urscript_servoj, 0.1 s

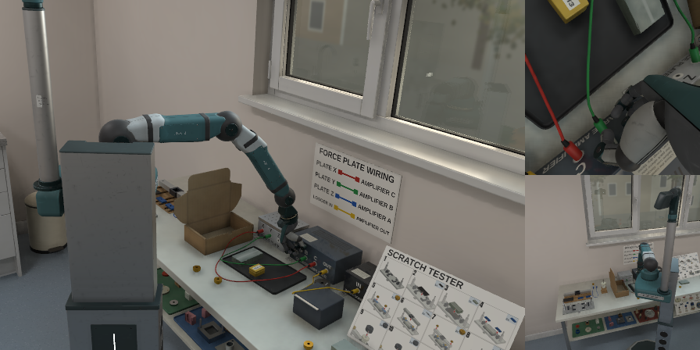R joints 73 80 66 18 -118, 214 -617 56, -36 -63 -69, 61 40 -68, 11, tips 18 29 106, 19 65 108, 6 44 73. Torso joints 872. Base. Camera -1466 -275 1012, 93 -10 -36, -9 -99 6
servoj([1.2689, 1.4020, 1.1525, 0.3116, -2.0624])
rq_move(226)
set_thumb([0.018, 0.029, 0.106])
set_index([0.019, 0.065, 0.108])
set_middle([0.006, 0.044, 0.073])
set_torso([0.872])
set_base([0.000, 0.000, 0.0000])

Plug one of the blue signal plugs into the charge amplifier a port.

servoj([1.2652, 1.3025, 1.2562, 0.3026, -2.0485])
set_thumb([0.018, 0.028, 0.107])
set_index([0.018, 0.066, 0.108])
set_middle([0.006, 0.044, 0.074])
set_base([0.000, 0.000, -0.0001])
